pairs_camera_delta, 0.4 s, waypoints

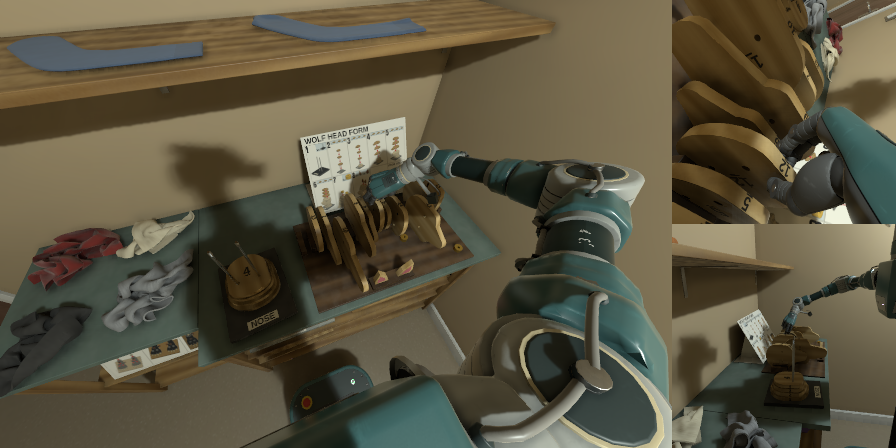R 133 -85 772, -13 24 96, -94 28 -20, 11, tips 16 34 124, 23 60 125, 7 59 125, -10 40 62, -21 39 56. Base. Head -20 53. Camera 719, 0 -59 -80

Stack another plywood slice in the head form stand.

position x=+13 y=+26 z=-26 rotation rx=-0.1 ry=+0.0 rz=+0.0 grip=-11 thumb thumb_x=+2 thumb_y=+20 thumb_z=-7 index index_x=-1 index_y=-10 index_z=-4 middle middle_x=-1 middle_y=-11 middle_z=-5 ring ring_x=+0 ring_y=+0 ring_z=-4 little little_x=+0 little_y=+1 little_z=-3 | base forward=+0 left=+0 turn_left=+0.0 | head pan=+0.1 tilt=-0.1
